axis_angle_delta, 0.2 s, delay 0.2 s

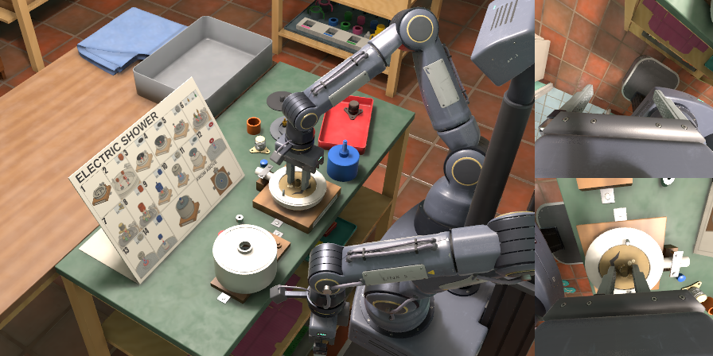R 413 -10 72, 0 0 -100, 100 0 0, 29. L 130 370 113, 0 0 -100, 42 -91 0, 110. Base. Camera -177 1031 1277, 39 -59 -71, -84 -55 0

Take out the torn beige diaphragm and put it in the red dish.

right position: 0.0 0.0 0.1; rotation: 0.61 -0.72 0.32 0.1; gripper: 0.0
left position: 0.0 0.0 0.0
base: 0.0 0.0 0.0
